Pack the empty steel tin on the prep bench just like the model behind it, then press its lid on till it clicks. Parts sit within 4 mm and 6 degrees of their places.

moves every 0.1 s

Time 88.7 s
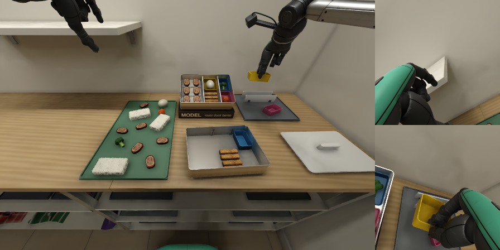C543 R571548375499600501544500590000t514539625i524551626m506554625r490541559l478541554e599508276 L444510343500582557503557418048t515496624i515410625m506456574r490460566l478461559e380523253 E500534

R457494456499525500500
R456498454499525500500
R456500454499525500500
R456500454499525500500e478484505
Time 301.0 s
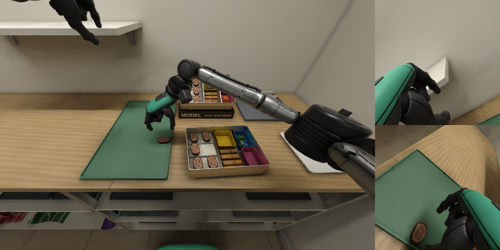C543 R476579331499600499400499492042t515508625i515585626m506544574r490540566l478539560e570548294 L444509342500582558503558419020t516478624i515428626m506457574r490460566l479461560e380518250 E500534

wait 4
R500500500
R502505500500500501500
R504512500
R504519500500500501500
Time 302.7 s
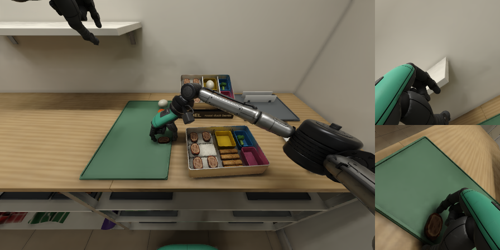C542 R477595331498600499400498492042t515508625i515585626m506544574r490540566l478539560e572556292 L444509342500582558503558419020t516478624i515428626m506457574r490460566l479461560e380518250 E500534

hold
hold
R500499500i500497500
Rt500503500i500494501
hold
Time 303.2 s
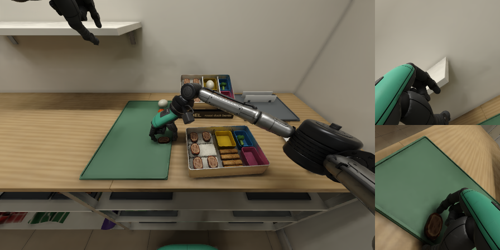C543 R477595331498600499400498492040t515508625i515583625m506544574r490540566l478539560e572556292 L444509342500582558503558419020t516478624i515428626m506457574r490460566l479461560e380518250 E500534

Ri500495500
Rt500502500i500495500
Rt500503500i500495500
Ri499500500
Rt500503500i500500499
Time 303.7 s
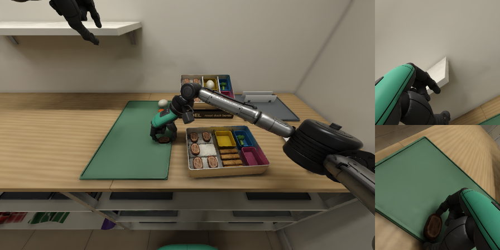C543 R477595331498600499400498492034t515512625i515579626m506544574r490540566l478539560e572556292 L444509342500582558503558419020t516478624i515428626m506457574r490460566l479461560e380518250 E500534

Rt500504500i500501500
hold
Rt500501499i500497500m500500499r500500499l501500499
Rm500500498r500500498l501500498
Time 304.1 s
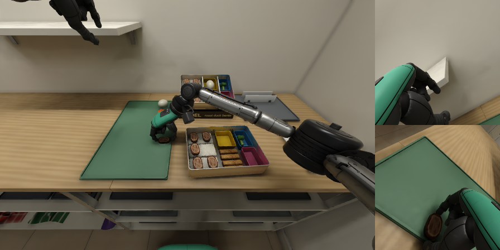C543 R477595331498600499400498492033t515514624i515580625m506544574r490540566l479539560e572556292 L444509342500582558503558419020t516478624i515428626m506457574r490460566l479461560e380518250 E500534

Ri500496500
Rt500501500m500500498r500500498
Rl500500499
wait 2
R500494500e501494501
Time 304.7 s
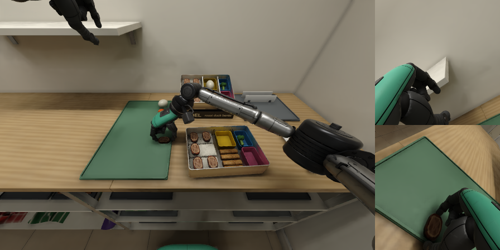C543 R477595331498600499400498492033t515514624i515579626m506544572r490540564l479540557e572556292 L444509342500582558503558419020t516478624i515428626m506457574r490460566l479461560e380518250 E500534

R500487500e501491502
R500479500t500502500i500497500e500488503
R501475499500500499500t500503500i500497500
R500476500
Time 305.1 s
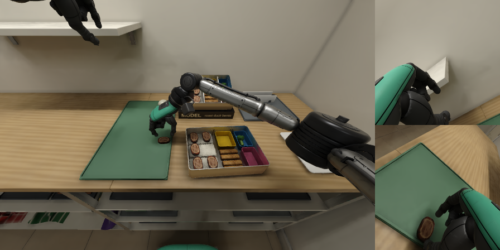C542 R477586331499600499400499492028t515516624i515575626m506544572r490540564l479540557e572551293 L444509342500582558503558419020t516478624i515428626m506457574r490460566l479461560e380518250 E500534

Rt500501500m500500503r500500503l500500502
R500497500t500504500i500494500
Rt500504500r500500502
R500499500t500504500i500494500
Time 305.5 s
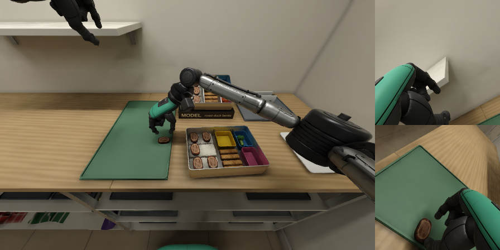C543 R477584331499600499400499492022t515520624i515570626m507544574r490540566l479539559e572550294 L444509342500582558503558419020t516478624i515428626m506457574r490460566l479461560e380518249 E500534

Rt500504500i500494500
Rt500504500i500494500
Rt500504500i501493500
Rt500504500i501493500
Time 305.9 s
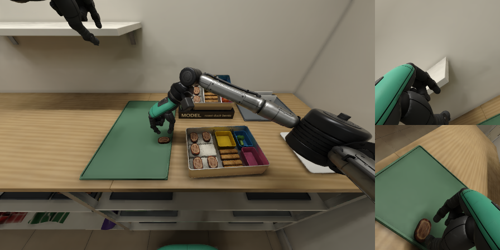C542 R477584331499600499400499492014t515524624i515563626m507544574r490540566l479539559e572550294 L444509342500582558503558419020t516478624i515428626m506457574r490460566l479461560e380518250 E500534

R500498500t500504500i501493500
R500494500t500504500i501493500
R500489500t500505500i501493500
R500486499i500497500
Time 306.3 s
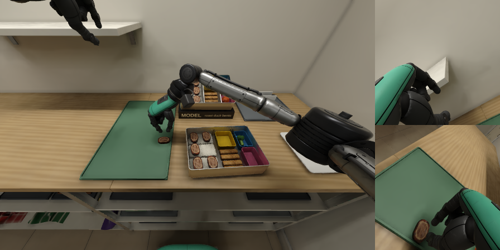C542 R477581331499600499400499492005t515529624i517555626m506544574r490540566l479539559e572549294 L444509342500582558503558419020t516478624i515428626m506457574r490460566l479461560e380518250 E500534

R499489499t500497500i499512499
R497495500500499499500t499490500i498520499
R497500500t500485500i499523499
Rt500482500i499521500
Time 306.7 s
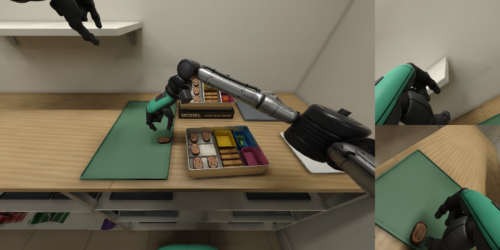C542 R476580331500600499400500491026t515519625i515575625m506544575r490540566l479539559e570548294 L444509342500582558503558419020t516478624i515428626m506457574r490460566l479461560e380518250 E500534

R500500500
Ri500507500
hold
hold
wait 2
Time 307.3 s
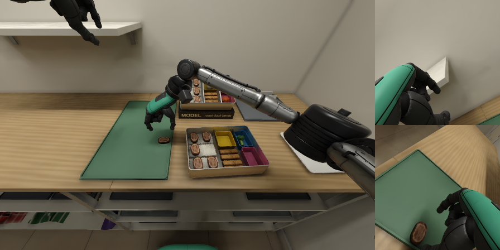C542 R476580331500600499400499491041t515508624i515585625m506544575r490540566l479539559e570548294 L444509342500582558503558419020t516478624i515428626m506457574r490460566l479461560e380518250 E500534

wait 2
R502506500500501501500
R504513500500501502500
R504519499500501502500
R502522499
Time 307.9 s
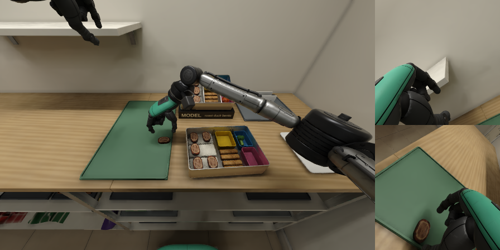C542 R477584331498600499400497493041t515508624i515585625m506544575r490540566l479539559e572551293 L444509342500582558503558419020t516478624i515428626m506457574r490460566l479461560e380518250 E500534

R500524499
R500523500
R500518500
R500513500
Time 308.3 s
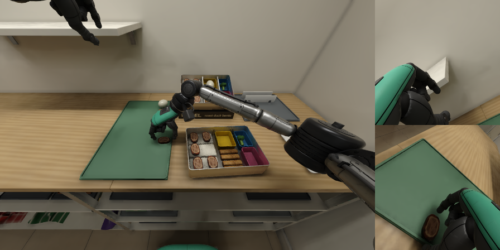C542 R477593331497600499400497493041t515508624i515585625m506544575r490540566l479539559e573555292 L444509342500582558503558419020t516478624i515428626m506457574r490460566l479461560e380518250 E500534

R500506500
hold
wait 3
R500500500
R500501500t500505500i500497500
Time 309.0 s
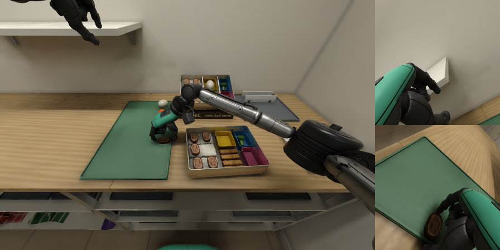C542 R477595331497600499400497493041t515508624i515585625m506544575r490540566l479539559e572556292 L444509342500582558503558419020t516478624i515428626m506457574r490460566l479461560e380518250 E500534

Rt500507500i500495500
hold
Rt500504500i500495500
Rt500498500i500495500
Rt500498500
Ri500495500
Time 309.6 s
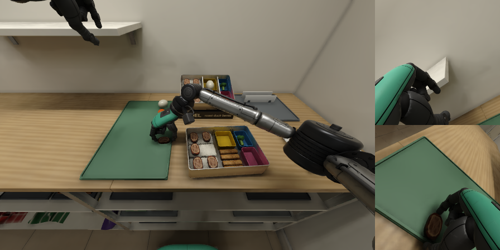C542 R477595331497600499400497493036t515511625i515581625m506544575r490540566l479539559e572556292 L444509342500582558503558419020t516478624i515428626m506457574r490460566l479461560e380518250 E500534

Ri500495500
hold
Ri501495500
Ri501495500
Ri501495500
Ri500495500
Ri500495500
hold
Ri501498500
Rt500502500i501497500m500500499r500500499l500500499
Rm500500498r500500498
Rt500502500m500500497l500500498
Rt500502500
Ri500496500r500501499
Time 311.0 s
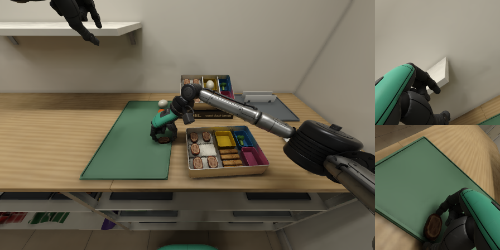C542 R477595331497600499400497493034t515512625i515579626m507544572r490540564l478540558e572556292 L444509342500582558503558419020t516478624i515428626m506457574r490460566l479461560e380518250 E500534

R501500500
R501495500e500494502
R500488500500500499500
R500479500500500499500i501496499
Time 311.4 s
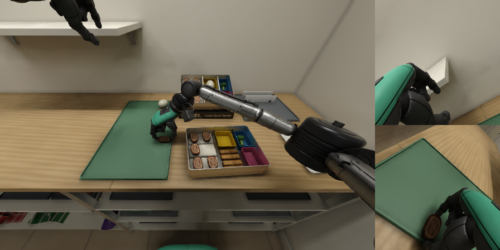C543 R477592331498600499400498493032t515514625i515577626m507544572r490541564l478540557e573554292 L444509342500582558503558419020t516478624i515428626m506457574r490460566l479461560e380518249 E500534

R500473499500500498500t500502500i501495499
R500476500
R499487499t500502500
Rt500503500i500498500m500500503r500499503l501500502
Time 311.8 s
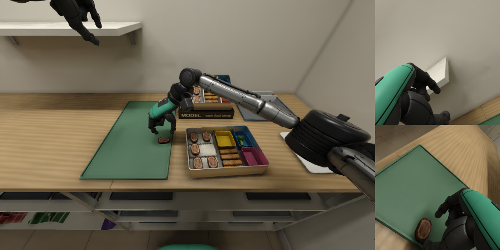C542 R477584331499600499400499493028t515515625i516573625m507544572r490541564l478539557e572550294 L444509342500582558503558419020t516478624i515428626m506457574r490460566l479461560e380518250 E500534

Rt500505500i500496501
Rt500505500
Rt500505500i500496500
Rt500505500i500494500
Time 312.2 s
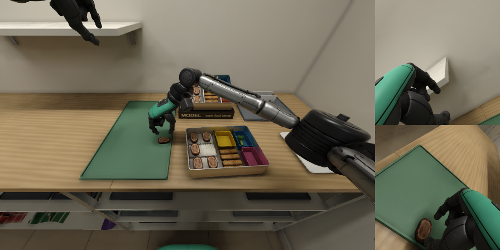C542 R477585331499600499400499493020t515521625i516569626m507544574r490540566l479539559e572550294 L444509342500582558503558419020t516478624i515428626m506457574r490460566l479461560e380518250 E500534

Rt500505500i500494500
Rt500505500i500494500
R500499500t500505500i500493500
R500495500t499505500i500493500
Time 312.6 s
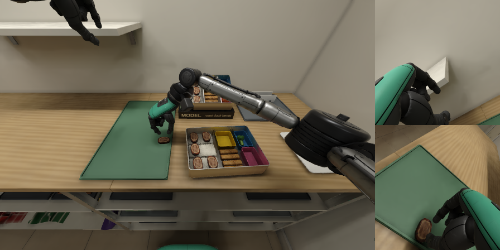C542 R477584331499600499400499493011t515527625i516561626m507544574r490540566l479539559e572550294 L444509342500582558503558419020t516478624i515428626m506457574r490460566l479461560e380518250 E500534

R500491500t499505500i500494500
R500488500t500505500i501493500
R500487499t500501500i499504500
R498491500500499500500t500493500i499513499
